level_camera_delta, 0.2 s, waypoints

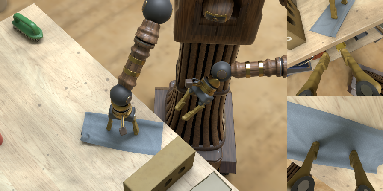R -68 1406 851, 0 100 0, -98 0 18, 86. L 152 1384 909, -62 71 -35, -49 0 87, 33. Camera 1422, 0 82 58, 100 -1 0

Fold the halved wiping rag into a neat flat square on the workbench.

R489502492500478501499 L500500500
